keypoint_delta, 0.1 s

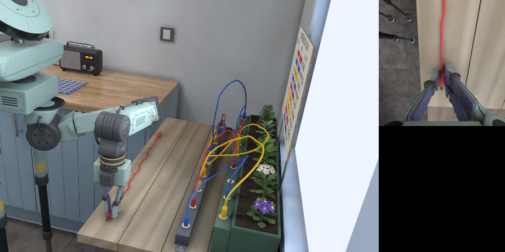R -153 611 795, 0 100 0, 98 0 -17, 11. Base. Camera 628, 4 40 92, 100 -10 0

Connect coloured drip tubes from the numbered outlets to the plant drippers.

R500499500509500498487500502
